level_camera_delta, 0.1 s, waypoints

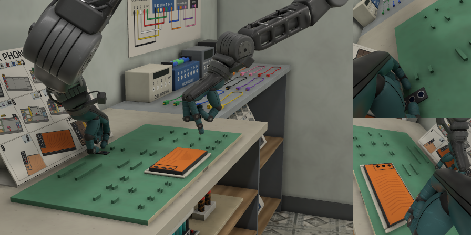R 58 347 1291, 4 99 -14, -95 0 -30, 0, tips 21 44 80, 17 47 124, 6 44 74, -10 40 67. L -194 407 1300, 5 100 -1, -28 0 -96, 13, tips 17 -27 106, 17 -67 107, 6 -43 74, -10 -40 66. Base. Camera 419, 0 24 97, 100 1 0

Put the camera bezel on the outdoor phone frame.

R500500500500499500500t501499501i500501500m500500500r500500500 L500503500500500500500t500501500i500500500m500500500r500500499 B500500500
